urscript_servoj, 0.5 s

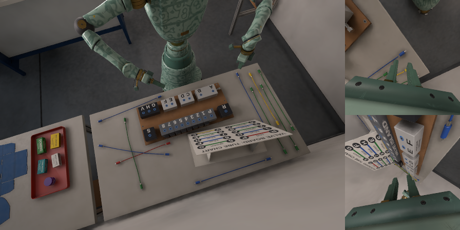R joints 94 82 -121 112 9 15 -7, 474 -291 965, 62 68 -41, -61 9 -79, 24. L joints 76 36 -75 90 106 -113 122, 528 209 927, 6 6 -100, -55 83 2, 24. Torso joints 343. Base. Camera 955 -370 1801, -33 7 -94, 39 92 -7
servoj([1.6453, 1.4290, -2.1205, 1.9612, 0.1585, 0.2702, -0.1190]) # right
rq_move(199) # right
servoj([1.3191, 0.6351, -1.3124, 1.5749, 1.8424, -1.9743, 2.1238]) # left
rq_move(200) # left
set_torso([0.343])
set_base([0.000, 0.000, 0.0000])

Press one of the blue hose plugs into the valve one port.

servoj([1.7720, 1.2800, -2.2042, 1.7512, -0.3588, 0.6819, -0.2721]) # right
servoj([1.3435, 0.5550, -1.3543, 1.4745, 1.8465, -1.9915, 2.2644]) # left
set_base([0.000, 0.000, 0.0001])
